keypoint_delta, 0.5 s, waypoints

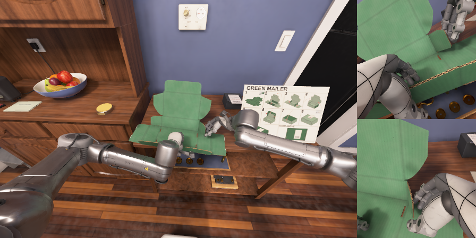R 153 508 469, -62 78 -4, 19 20 96, 33, tips 15 27 134, 25 77 136, 6 74 135, -11 75 131. L 10 555 404, 15 97 22, -4 22 -97, 62, tips 12 -12 134, 25 -90 136, 6 -89 134, -11 -90 131. Base. Camera 1366, 0 66 75, 100 0 0

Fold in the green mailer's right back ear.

R476497482507514546505490540t500500500i500497499m500499500 L500517507500498481502506492t500500500i500500500m501490505r500501500 B500500500
